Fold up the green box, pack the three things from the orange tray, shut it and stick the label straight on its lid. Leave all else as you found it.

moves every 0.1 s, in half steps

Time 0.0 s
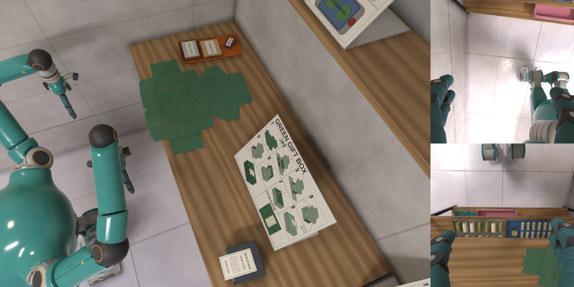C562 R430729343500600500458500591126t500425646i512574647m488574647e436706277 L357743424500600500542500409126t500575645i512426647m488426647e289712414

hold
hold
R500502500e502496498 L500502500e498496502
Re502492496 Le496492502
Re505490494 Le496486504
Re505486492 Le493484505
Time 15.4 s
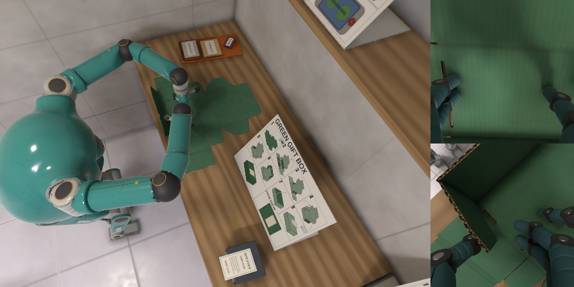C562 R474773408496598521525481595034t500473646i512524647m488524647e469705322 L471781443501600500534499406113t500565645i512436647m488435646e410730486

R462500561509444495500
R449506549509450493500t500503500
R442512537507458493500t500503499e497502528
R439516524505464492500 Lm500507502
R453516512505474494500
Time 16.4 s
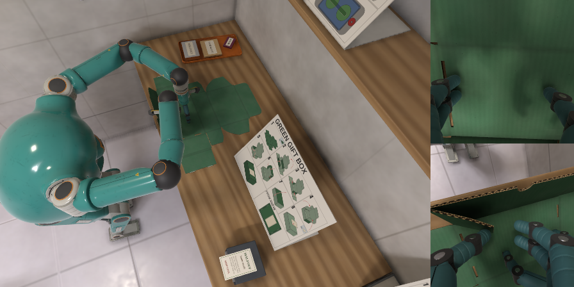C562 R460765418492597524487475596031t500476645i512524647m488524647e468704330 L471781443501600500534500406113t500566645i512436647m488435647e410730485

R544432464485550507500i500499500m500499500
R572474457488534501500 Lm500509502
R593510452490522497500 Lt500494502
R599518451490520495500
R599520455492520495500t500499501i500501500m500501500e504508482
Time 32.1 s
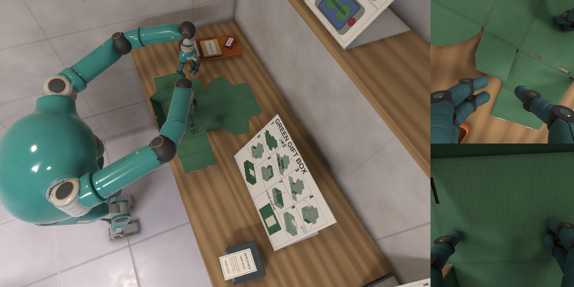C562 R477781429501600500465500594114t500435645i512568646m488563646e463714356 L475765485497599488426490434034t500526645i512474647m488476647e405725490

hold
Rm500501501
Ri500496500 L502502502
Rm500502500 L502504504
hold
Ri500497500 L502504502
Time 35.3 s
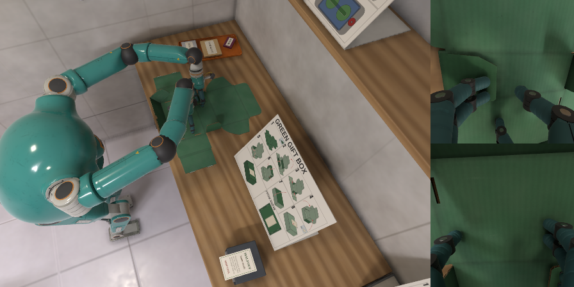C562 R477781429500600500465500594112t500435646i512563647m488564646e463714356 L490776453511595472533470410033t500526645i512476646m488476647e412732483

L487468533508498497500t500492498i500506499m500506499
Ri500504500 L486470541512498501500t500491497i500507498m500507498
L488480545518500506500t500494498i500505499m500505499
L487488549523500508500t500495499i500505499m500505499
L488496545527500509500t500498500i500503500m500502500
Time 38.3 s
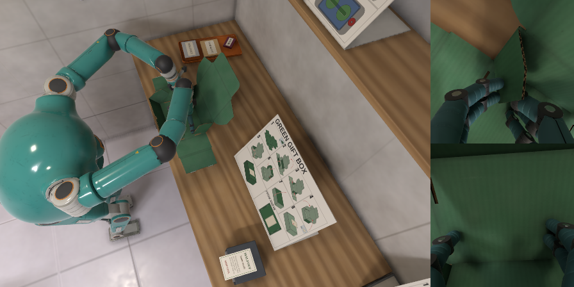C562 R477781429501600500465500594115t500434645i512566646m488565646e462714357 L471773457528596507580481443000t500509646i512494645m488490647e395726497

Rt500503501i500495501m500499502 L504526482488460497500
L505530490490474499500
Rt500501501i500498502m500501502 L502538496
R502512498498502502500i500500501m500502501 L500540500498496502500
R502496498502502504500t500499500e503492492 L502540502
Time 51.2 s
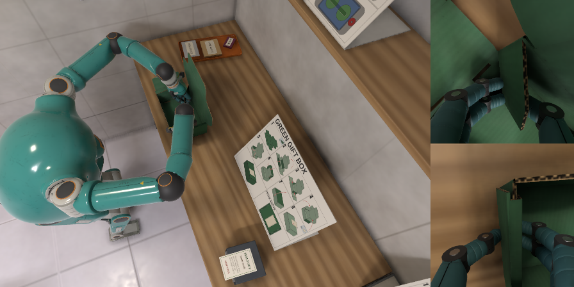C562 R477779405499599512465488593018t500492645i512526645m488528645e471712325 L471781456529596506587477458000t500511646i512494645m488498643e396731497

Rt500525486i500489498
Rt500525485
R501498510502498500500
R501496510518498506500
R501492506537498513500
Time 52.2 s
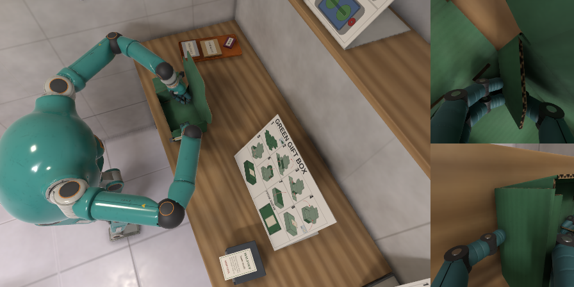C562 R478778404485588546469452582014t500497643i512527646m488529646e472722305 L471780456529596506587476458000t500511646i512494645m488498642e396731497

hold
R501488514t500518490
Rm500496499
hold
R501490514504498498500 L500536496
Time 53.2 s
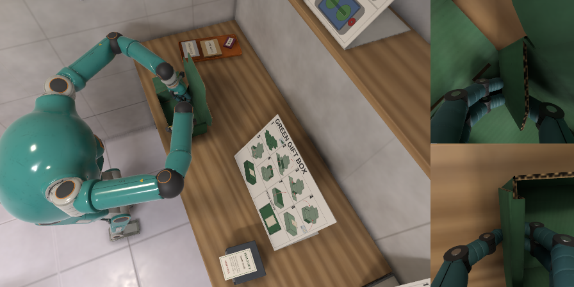C562 R477779405499599510465490593013t500494644i512523644m488525645e471712325 L471781456529596506587477458000t500511646i512494645m488498643e396731497

Ri500490498
Rt500521487
R501496512504498500500
R501494508525498508500
R503488506553498517500
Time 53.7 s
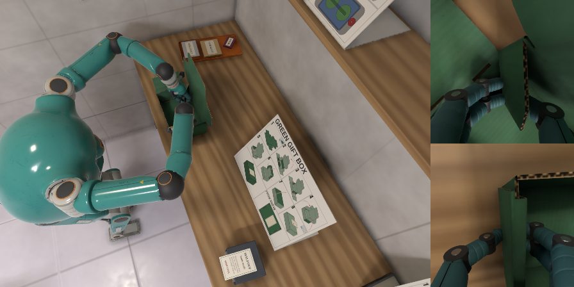C562 R477779405496599517465483592013t500495644i512523644m488525645e472713322 L471781456529596507587477458000t500511646i512494645m488498643e396731497

R504482504570498525500t500523487i500486497m500494499
R504480504576498527500t500526486i500483495e491564383
R505482507555498517500t500525487m500493498
R503482510526498506500t500527485m500497499
hold
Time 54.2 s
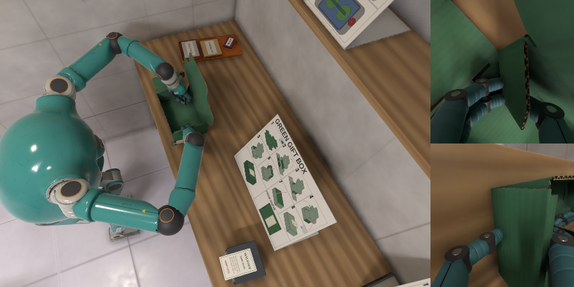C562 R478778404481582554471442577011t500494645i512521645m488523644e471724300 L472781456529596506587477457000t500511646i512494645m488498642e396731497

R499478512i500487496
hold
hold
hold
R499482512516498503500
R497486516494498495500
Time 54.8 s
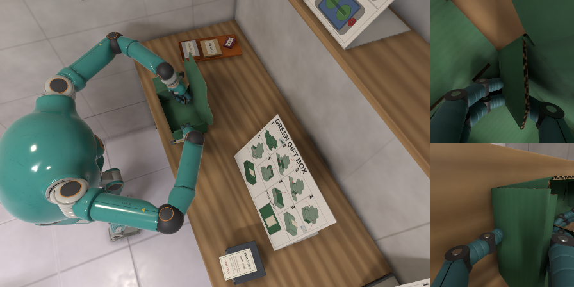C562 R478778404482583553471444578011t500494645i512521645m488523644e471724301 L472780456529596506587477457000t500511646i512494645m488498642e396731497

R496492518465498485500
R494500522448498479500i500486496m500496499
R496506524440500476500e496446624 L498534496500502504500e506516497
R498502522459500482500i500487496 Le506512497
R500496518485500491500
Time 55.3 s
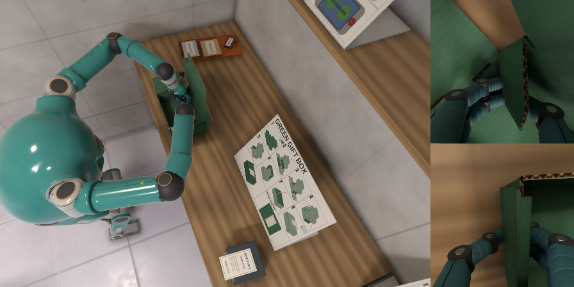C562 R477779405499599511465489593005t500497645i512518644m488520643e471712325 L471781456529596507587477457000t500511646i512494645m488498642e396731497

hold
hold
hold
R504500518500498498500t500522487i500491497
R506502523496496498500t500510495i500496499m500499500
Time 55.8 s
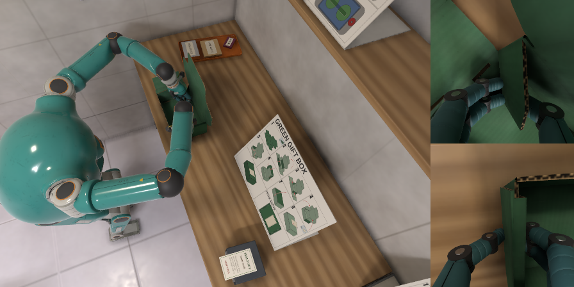C562 R478779405500600508464492593005t500497645i512517644m488520643e471711326 L471781456529596507587477457000t500511646i512494645m488498642e396731497

R506502523t500499500i500501500m500501500
Rt500499499i500502500m500502500 L499532494
Rt500500499i500505501m500504501
Rt500501498i500505500m500505500
Rt500493498i500506501m500507501
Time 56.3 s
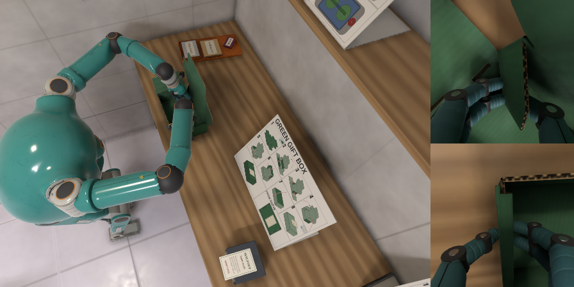C562 R478779407500600507463493593018t500488647i512521644m488523644e471711329 L471781456529595507587476457000t500511646i512494645m488498642e396731497

R503504506t500488498i500504502m500505502
R504496504t500489498i500501502m500502502
R504478500t500493499i500498502m500498502
R500456498498500500500t500501500i500497501m500496501
R490438495494500497500i500496501m500495501
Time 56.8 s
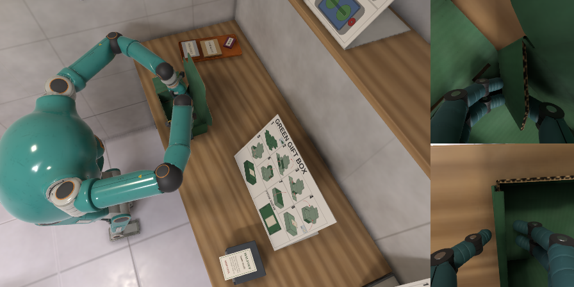C562 R477772407501600507463494593029t500478645i512522647m488525646e470709329 L472781456529595506587476457000t500511646i512494645m488498642e396731497

R489432493494500497500i500496500e487458505
R495436493m500496501e488462501
R503448494498500500500m500499500e490470501
R507468487494500499500t500506498i500494498m500495498e494484497
R510488483494500497500t500501500i500498499m500498499e498492498
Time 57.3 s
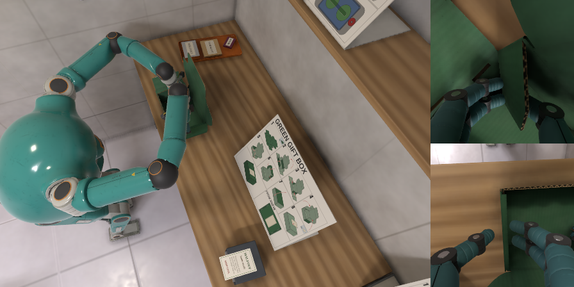C562 R477758404503600503463499593019t500482644i512517646m488520646e467700329 L471781456529595506587476457000t500511646i512494645m488498642e396730497

R509506485496500500500t500505499i500495499m500495499
R507518491t500498501i500502501m500499501
R504526496t500498501m500500501
R504526500i500503501
R504522500
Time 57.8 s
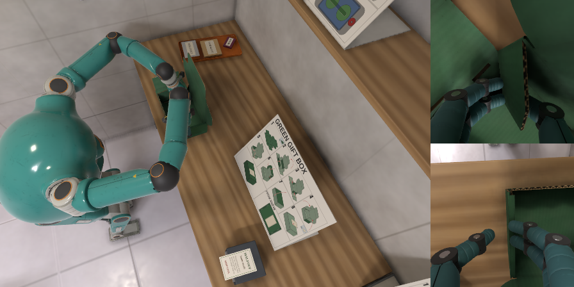C562 R477761403503600502463499593019t500481645i512516646m488517646e468702328 L471781456529595506587476457000t500511646i512494645m488498642e396730497

R504522500i500502501
Ri500503501
R504520498i500504502
Ri500505502m500503501
Ri500506503m500504502
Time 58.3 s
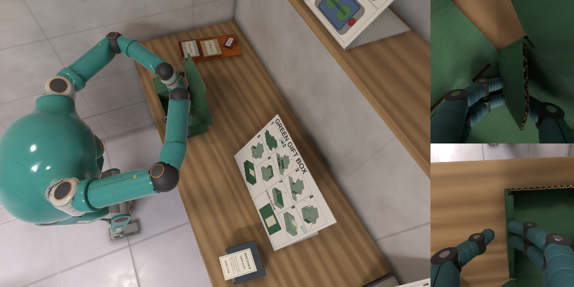C562 R477762403503600503463499593018t500481645i512515645m488517645e468703327 L471781456529595506587476457000t500511646i512494645m488498642e396731497

Ri500507503
R504512496t500497500i500510503m500507502 L498524496499500506500t500494498i500502500m500501501
R504496496i500512503m500508502 L498510498499496506500t500501500i500501500m500501500
R502484500t500491500i500518503m500514502 L496496498500494504500t500501500i500498500m500498500
R499472510i500517502 L496482498t500502500i500497500m500497500
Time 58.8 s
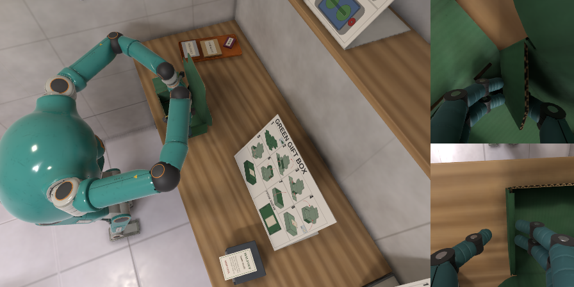C562 R478759403502600502463499593036t500475645i512529648m488527648e468702327 L471780456527596507589478460002t500513646i512493645m488496643e396730497

R495476530t500493500i500506499m500506499 L500458500t500499500i500499500m500499500
R495492558496500500500t500494500m500503499e486492563 L500432502t500501499i500498500m500500499
R495504576496500502500i500497499m500501499e482498587 L500418500t500507499i500491501m500491501
R495508580496500504500 L502416502t500512498i500487501m500483502
R496524566i500499500 L491432507506516503500t500507499i500490501m500485502
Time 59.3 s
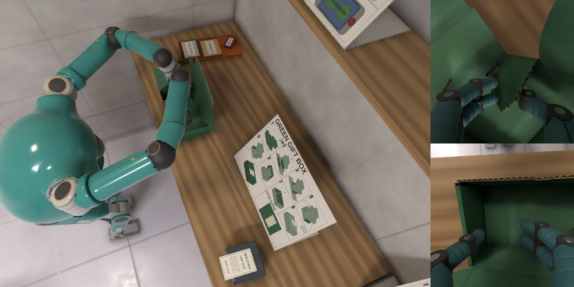C562 R476758420501600498463502593046t500468645i512531647m488531647e464701345 L471760456527596507588478458021t500522645i512484646m488484645e397722496

R498552546498500500500 L470458517514544503500t500507500i500490501m500488502
R502570524 L459480528518564506500t500503500
R501578510500500500500 L458490536517570508500m500497501
R500574502e508532499 L464494539517572510500
R500560498e506520499 L468498539517572510500
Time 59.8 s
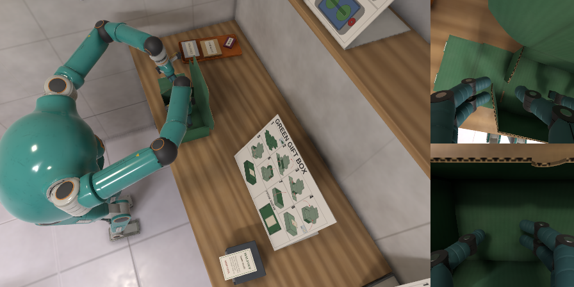C562 R476777424501600497463503593047t500468645i512531647m488531647e464711353 L461755465526596506548493413033t500526645i512476646m488476646e387719501

R500542498e506516499 L468502541517572510500
R500530500 L468502541517570510500
R500526500 L469506547513570511500
R500528500 L469514557509572515500
R500532498 L470522565506572519500
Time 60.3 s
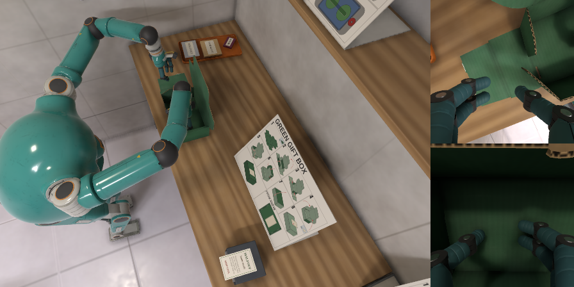C562 R476781425501600499463501593045t500467645i512529645m488529646e465714352 L451757478519598502482506402033t500526645i512476646m488476647e376719505

L471526570504570520500
Ri500503502m500503502 L471526572504570520500e473502508
Rm500504502 L471526572504572518500e477500506
Ri500504502 L471526574504572518500e484502504
Rt500501500m500505502 L471526572504572520500
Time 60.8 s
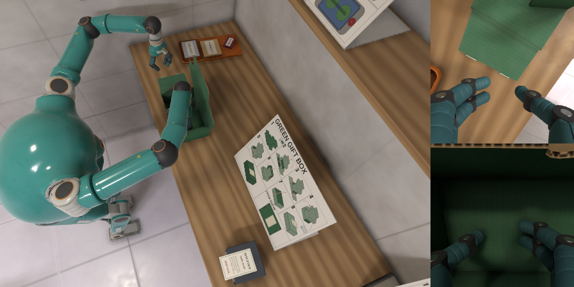C562 R476781425501600499463501593045t500467645i512529645m488529646e465714352 L442764497501600499424500435033t500526645i512476646m488476647e369719507

Rt500501501i500505503 L476540560504562516500
L486566541503542510500
Rt500502501i500506503m500506503 L494572522501524506500
L501556506
Ri500506503 L504538496
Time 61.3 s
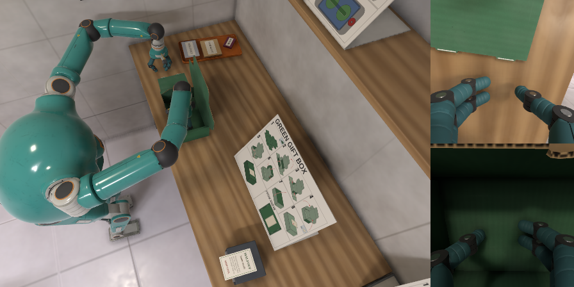C562 R476781425501600500463501593044t500468646i512529646m488529646e465714352 L438778504494600501409495458033t500526645i512476646m488476647e368724508

Ri500507502m500507502 L505526494
Ri500507502 L507516493
Rt500501500m500507502 L509508489
Ri500508502m500508502 L509506487500500502500
L509506485i500498501
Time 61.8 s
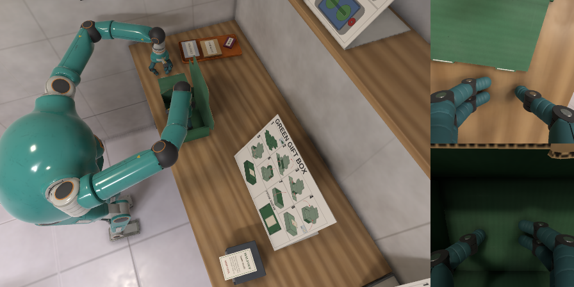C562 R476781425501600500463501593044t500468646i512530646m488530646e465714352 L439781501494600501409495458032t500526645i512477646m488476647e369725508

L507506489i500497501
Ri500508503m500508502
hold
Ri500509503m500509502 Li500496502
Rt500499500
L508494497498498496500t500504500i500490502m500494500
L519476494494496483500i500489502m500495500
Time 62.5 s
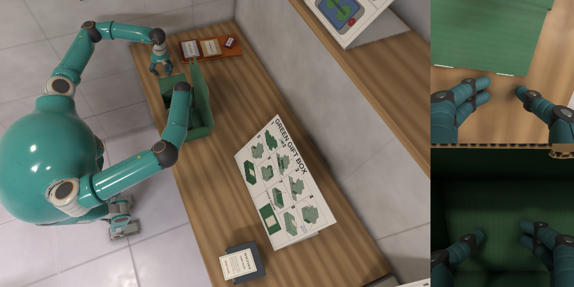C562 R476781425501600500463500593045t500468645i512530646m488530646e465714352 L440780500496600501410497457035t500527645i512474647m488475647e369725508

Rm500510502 L534460481490494481500t500508500i500490500m500492500
Ri500510503 L548456460485496487500t500507500i500495499m500493500
L560464433483500492500t500507500i500496499m500493500
L565480412482500494500t500506500i500497499m500494500e558506483
Rm500511502 L559492401482500494500e556506481
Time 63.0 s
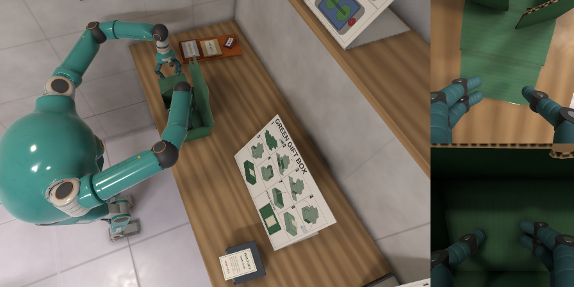C562 R476781425501600500463500593045t500468645i512530646m488530646e465714351 L454770485508599488411502455055t500536645i512464647m488465647e377725506

Ri500511503 L546498398484500497500i500498500
L535502407488500497500
L527506424492500497500
Rt500498500 L524502440
Ri500511502 L521502450
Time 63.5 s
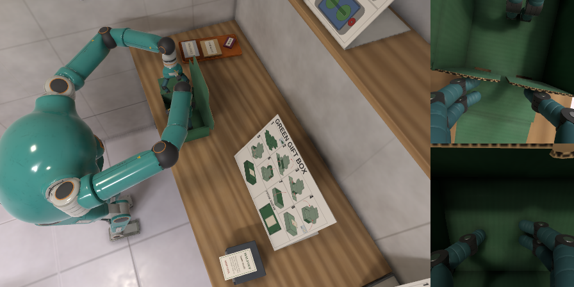C562 R476781425501600500463500593045t500468645i512530646m488530647e465714351 L463770462511597479411500455059t500539645i512462647m488463647e389728501

Ri500512502m500512501 L516504461
Rm500512502 L510502477t500500501
L502502502
Rt500498501 L493502529
Ri500512503 L485504557t500498500i500502500m500502500
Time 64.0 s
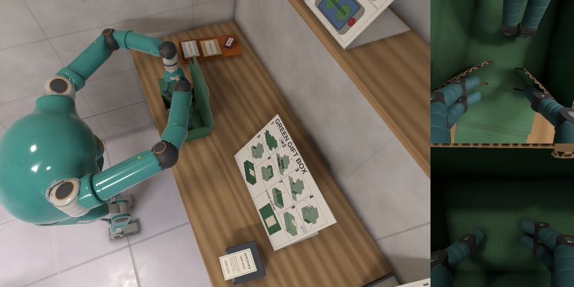C562 R476781424501600500463500593046t500468645i512531646m488531646e465714351 L464770458511597479411500455059t500538646i512462647m488463647e391728500

Rm500512502 L477502578504500502500t500494499i500505500m500505500
L465502599512500505500t500490498i500508499m500508499
L455502620518500506500t500497500i500503500m500503500
L450506626520500506500t500496500i500505500m500505500
Rt500497501 L451514620521500508500t500496501i500505501m500504501e446480517
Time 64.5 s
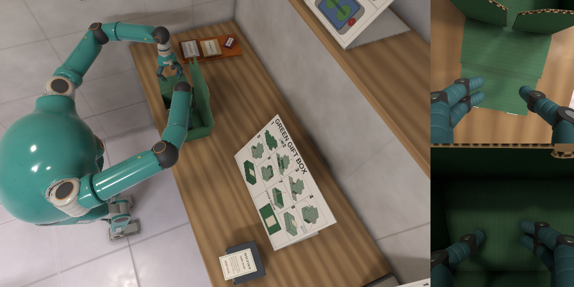C562 R476781424501600500463500593045t500468645i512531646m488531646e465714351 L452770486508599490411502455047t500532645i512468647m488468646e376725506

L460522601521504514500i500505500
R500532500 L479528572514514521500t500496500i500505500m500505500
L494534544508516521500t500497499i500503499m500503499
Ri500513503 L500538516t500494499i500506499m500506499
L504536500t500498500i500501500m500501500
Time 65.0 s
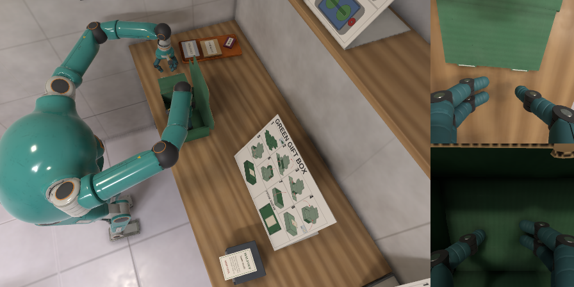C562 R476781424501600500463500593046t500468645i512531646m488531646e465714351 L446777503494600501407495463033t500525645i512475646m488475646e375726506

L505528494502500500500t500496499i500503499m500504499
Rt500496501 L507518493t500502501i500499501m500499501
L507510489m500499500
L507506487i500498501
Rm500511502 L507506487
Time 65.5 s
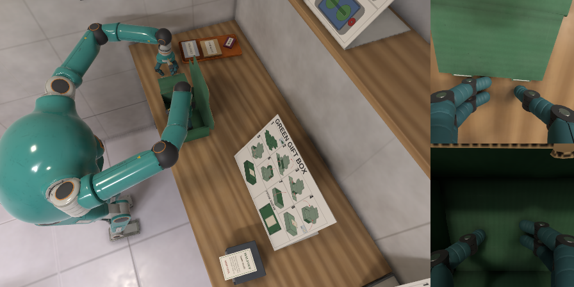C562 R476781425501600500463500593046t500468646i512531646m488532646e465714352 L446781500494600502407496463031t500525646i512477646m488476646e376727506

L507506489i500497501
hold
Ri500514503 L507506491i500496502
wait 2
Ri500515503 L507496493
L507484493496504500500i500495502
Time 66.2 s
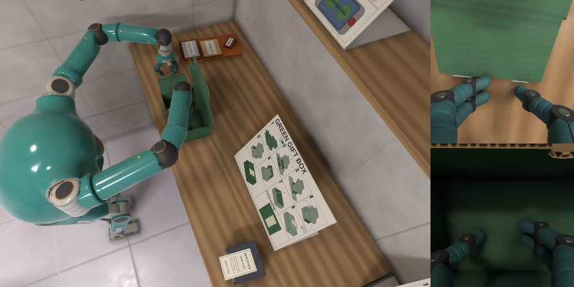C562 R476781425501600500463501593046t500468646i512530646m488532646e465714352 L446780500494600503408495462032t500525646i512476647m488475646e377727506

Rt500496500m500511503 L505478494489504487500
L503480494481502472500
L501486492475498462500
Rt500499500i500515503 L501492490470494455500i500496500
Ri500508502m500505502 L499498490466482457500
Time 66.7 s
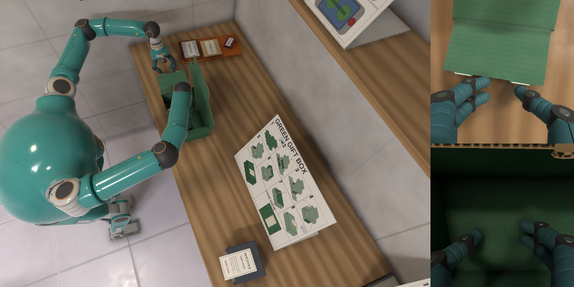C562 R476781424501600500463500593050t500465646i512531647m488532647e465714351 L446775499520597487410513459033t500525646i512475647m488475646e360723509

Rt500505499i500499500m500497500 L499502490461472466500
Rt500509498i500494499m500493499 L500504498459468482500
Rt500512498i500493499m500491499 L504504504462470496500i500501500
Rt500512498i500493499m500492499 L510492497469484509500t500502500i500503499
Ri500496500m500495500 L513478485476498516500t500502500
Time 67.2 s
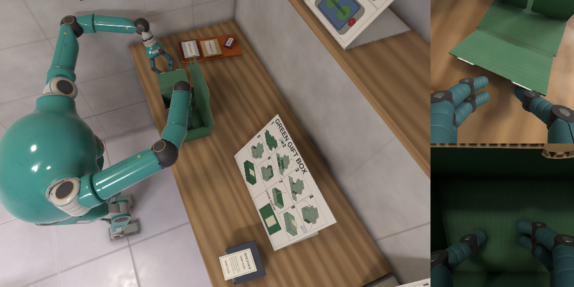C562 R475781426501600500463500593038t500472644i512526645m488527645e465714352 L445774498537586465425506435034t500525646i512473647m488475646e350721509

Rt500503500i500499501m500498501 L513482485485502511500
Rt500500501i500501501m500500501 Li500501500
Rt500498501i500502501m500501501
Rt500497501i500503501m500502501
Rt500495501 L507498493500498502500t500501500i500499500m500499500
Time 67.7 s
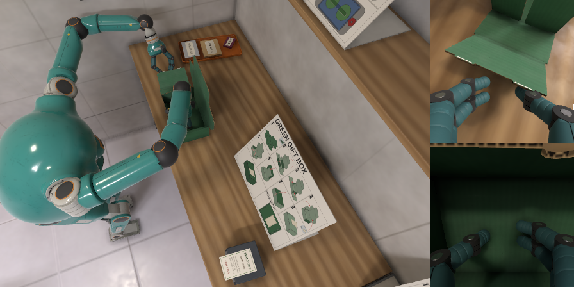C562 R475781426501600500463500593035t500475644i512526645m488528645e465714352 L446772497533585459424499435034t500526645i512475646m488475646e354723510

Ri500503502m500502502 L518476482497498510500e524494496
Rt500494502i500504502 L529456469495496516500t500505500i500495500m500496500e549500497
Rm500503502 L538448459492488519500t500505500i500496500
L538452459490478521500t500506500i500495500m500495500
L536456455492466523500t500508500i500495500m500494500
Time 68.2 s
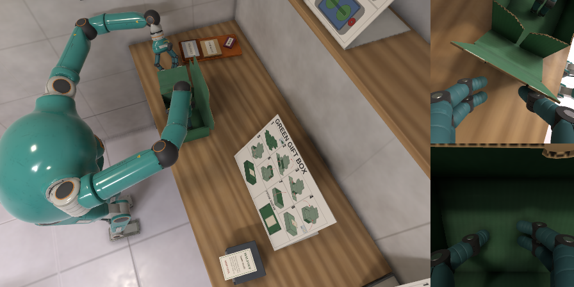C562 R476781425501600500463500593036t500474644i512527645m488528645e465714352 L453761489525586456431484430043t500531645i512471647m488471646e365723509

L535460453496456524500t500507500i500495500
L531464445500448522500t500509500i500494500m500494500
L526470438500444520500t500508500i500495500m500495500
L522482434500442516500t500508500i500495500m500495500
L520492434501442514500
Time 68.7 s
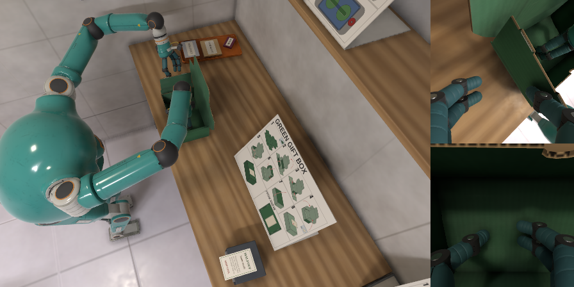C562 R476781425501600500463501593036t500474644i512527645m488528645e465714352 L460752473526591467475473407061t500542645i512464646m488464646e374719506

L511500443503446514500e521482490
L506508452503448514500t500498500
L504518460503450514500t500495500i500503500m500503500
L503526464505454514500t500489499i500509499m500508499
L507530471509470511500t500483498i500514498m500514498
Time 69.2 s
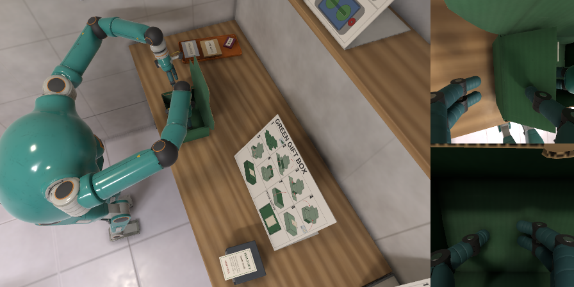C562 R476781425501600500463501593036t500474644i512527645m488528645e465714352 L461755461526595482525476406056t500538645i512465646m488465646e381716503

L508532475512490505500t500499500i500499500m500499500
L508534481510498503500t500505502
L507536485i500493501m500494501
L509542485t500507502
L507546487498500500500t500503501i500501500m500501500
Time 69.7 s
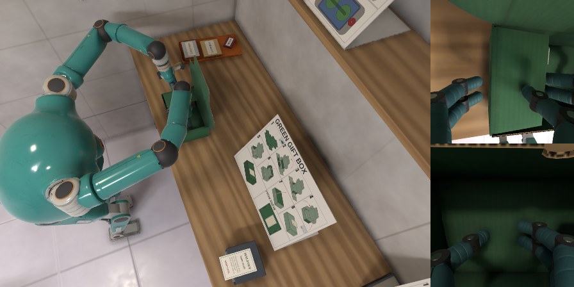C562 R476781425501600500463501593036t500474644i512527645m488528645e465714352 L462764455524597489530482406054t500537646i512465646m488465646e387719501

L507546493496500500500
L504542500t500496500i500504500m500504500
L502538504504500502500t500499499i500501500m500500501e502506500
L499530506510500503500t500494499i500503500m500503500
L499520508516500505500
